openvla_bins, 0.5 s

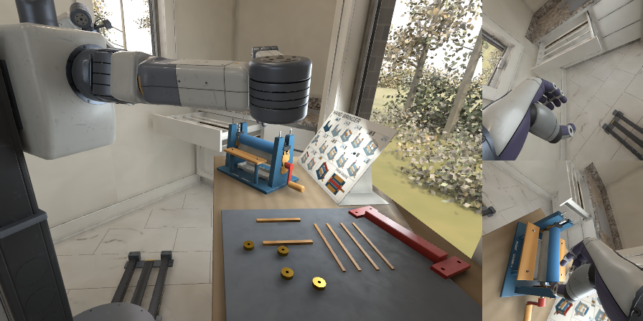R 67 -134 856, 24 88 42, -29 -35 89, 21, tips 14 22 125, 15 72 126, 6 44 74, -10 40 66, -22 39 59. L -571 -398 1108, -5 94 35, -28 32 -90, 42, tips 15 -18 125, 21 -75 125, 4 -76 125, -12 -76 122, -27 -78 109. Base. Camera 1258, 4 -94 -35

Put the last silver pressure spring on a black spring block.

157 183 57 126 173 144 56 128 128 128 128 128 128 128 128 128 128 128 128 128 128 128 128 128 128 128 128 128 112 128 128 128 128 128 128 128 128 128 128 128 128 128 128 128 128 128 128
